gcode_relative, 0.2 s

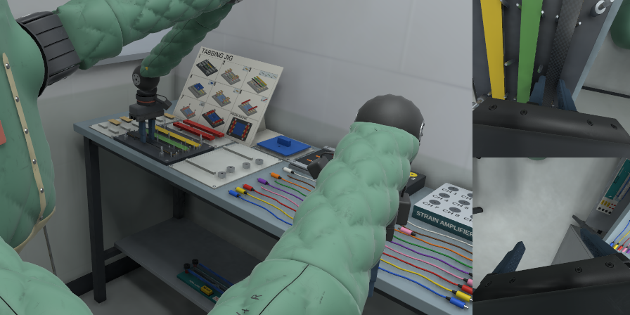R 721 -6 1072, 0 0 -100, 0 100 0, 110. L 62 900 852, 1 0 -100, -54 -84 0, 24. Base. Camera 636 -672 1500, -15 91 -39, 98 19 5

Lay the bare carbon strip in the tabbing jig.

T1 G91 G1 X-0.2 Y0.3 Z0.1
T2 G91 G1 X0.0 Y0.0 Z0.0 A0.0 B0.0 C0.0 S39.1
